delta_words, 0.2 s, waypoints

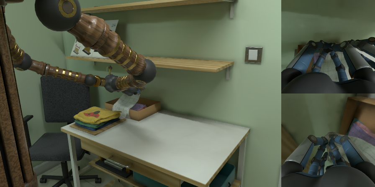R -38 421 1626, 40 30 87, -77 63 14, 2, tips 0 -11 177, 13 3 178, 2 11 177, -11 -2 177. L -116 423 1686, 83 28 48, 47 -82 -33, 2, tips 0 12 177, 11 3 175, -2 -10 176, -13 -1 177. Base. Camera 617, -1 28 96, 100 4 0

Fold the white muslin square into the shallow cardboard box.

R right 14 down 4 away 17 tipnear 1 close 2t500521485i468497477m498469477r531502477 L right 14 down 4 away 18 tipnear 1 close 2t500480486i474497481m502528479r531501478 B500500500
